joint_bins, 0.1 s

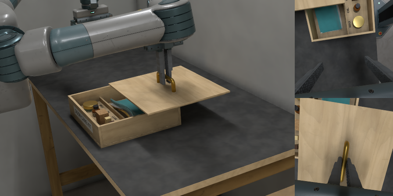R joints 99 27 -98 104 -83 85 -15, 583 -89 160, 0 0 -100, 100 1 0, 14. L joints 118 55 -110 129 104 -83 -19, 460 271 208, 0 0 -100, -100 -2 0, 128. Torso joints 721. Base. Camera -83 -1499 741, 36 85 -38, 90 -42 -9

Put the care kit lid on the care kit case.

128 124 129 134 128 127 138 0 128 128 128 128 128 128 128 255 128 128 128 128
